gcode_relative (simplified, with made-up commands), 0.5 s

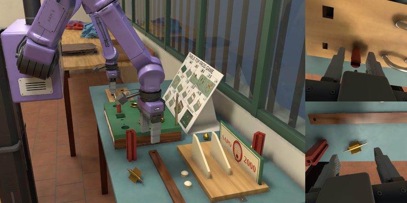R 399 -370 172, 0 0 -100, 20 -98 0, 69. L 365 391 48, 0 0 -100, 3 -100 0, 43. Base. Camera 192 -1231 653, 22 90 -38, 97 -24 0

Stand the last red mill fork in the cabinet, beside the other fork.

T2 G91 G1 X0.4 Y0.0 Z-0.3 A0.0 B0.0 C0.0 S0.0
